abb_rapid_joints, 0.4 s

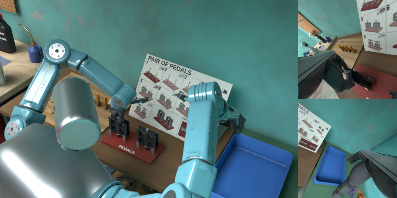R joints 26 134 26 106 120 -80 44, 422 -340 361, 0 0 -100, 97 -26 0, 96, tips 15 -12 123, 21 106 124, 4 106 125. L joints 146 16 -121 112 105 -95 151, 470 150 116, 0 0 -100, -33 -94 0, 4, tips 18 -33 107, 18 -61 108, 6 -43 74. Torso joints 189. Base. Camera -293 -671 1067, 61 52 -60, 66 -75 1
T_ROB_R: MoveAbsJ [25.9,134.2,25.7,106.4,119.8,-79.6,44.4], vmax, fine, tool0;
T_ROB_R: g_MoveTo 96.0;
T_ROB_R: Set_thumb [15.0,-12.1,123.1];
T_ROB_R: Set_index [21.2,105.6,124.2];
T_ROB_R: Set_middle [4.0,106.3,125.3];
T_ROB_L: MoveAbsJ [145.5,15.9,-121.0,112.0,105.2,-95.1,150.9], vmax, fine, tool0;
T_ROB_L: g_MoveTo 4.3;
T_ROB_L: Set_thumb [17.6,-32.6,106.8];
T_ROB_L: Set_index [17.9,-60.8,108.1];
T_ROB_L: Set_middle [6.1,-43.2,73.7];
Set_torso [188.7];
Set_base [0.0,0.0,0.0];

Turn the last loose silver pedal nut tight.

T_ROB_R: MoveAbsJ [26.0,134.3,25.8,106.3,119.9,-79.7,44.4], vmax, fine, tool0;
T_ROB_R: Set_thumb [15.0,-12.0,123.1];
T_ROB_L: MoveAbsJ [146.9,20.6,-120.0,119.5,96.5,-90.7,140.2], vmax, fine, tool0;
T_ROB_L: g_MoveTo 3.3;
T_ROB_L: Set_thumb [17.5,-33.2,105.3];
T_ROB_L: Set_index [18.5,-56.3,106.5];
T_ROB_L: Set_middle [5.8,-43.6,73.0];
